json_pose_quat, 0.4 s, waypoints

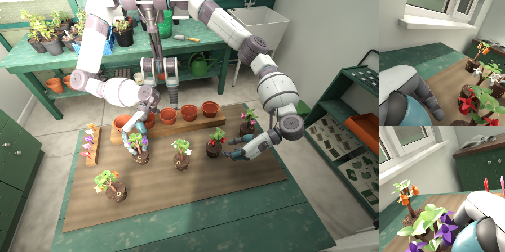R 733 18 89, 71 30 -64, 39 -92 0, 9, tips 22 37 153, 23 78 154, 9 54 92. L 733 411 102, -38 -66 -64, -87 49 1, 22, tips 21 -28 153, 22 -87 155, 9 -54 93. Base. Camera 1141 252 733, -64 -2 -76, -1 100 -1
{"right": {"position": [0.733, 0.018, 0.089], "rotation": [0.085, -0.888, -0.178, -0.416], "gripper": 0.009, "thumb": [0.022, 0.037, 0.153], "index": [0.023, 0.078, 0.154], "middle": [0.009, 0.054, 0.092]}, "left": {"position": [0.733, 0.411, 0.102], "rotation": [0.367, 0.457, -0.783, 0.209], "gripper": 0.022, "thumb": [0.021, -0.028, 0.153], "index": [0.022, -0.087, 0.155], "middle": [0.009, -0.054, 0.093]}, "base": [0.000, 0.000, 0.000]}

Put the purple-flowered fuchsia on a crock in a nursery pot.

{"right": {"position": [0.733, 0.017, 0.089], "gripper": 0.004, "thumb": [0.022, 0.040, 0.153], "index": [0.024, 0.074, 0.155], "middle": [0.009, 0.054, 0.093]}, "left": {"middle": [0.009, -0.055, 0.093]}}
